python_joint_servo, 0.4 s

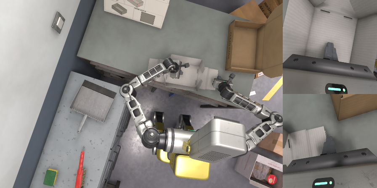R joints 65 57 -84 124 -146 77 77, 462 -218 16, 59 -7 -80, -8 -100 3, 0. L joints 63 34 -70 92 -91 69 -44, 464 44 18, -2 -54 -84, -100 6 -2, 0. Torso joints 395. Base. Camera 197 298 1256, 7 0 -100, 11 -99 1
right.servo_j([1.130, 0.989, -1.461, 2.163, -2.540, 1.343, 1.341])
right.gripper.move(0.000)
left.servo_j([1.100, 0.598, -1.224, 1.605, -1.582, 1.210, -0.761])
left.gripper.move(0.000)
torso.move(0.395)
base.move(0.000, 0.000, 0.000)

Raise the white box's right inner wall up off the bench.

right.servo_j([1.191, 0.943, -1.412, 2.184, -2.451, 1.419, 1.326])
left.servo_j([1.080, 0.584, -1.241, 1.578, -1.594, 1.195, -0.776])
torso.move(0.394)
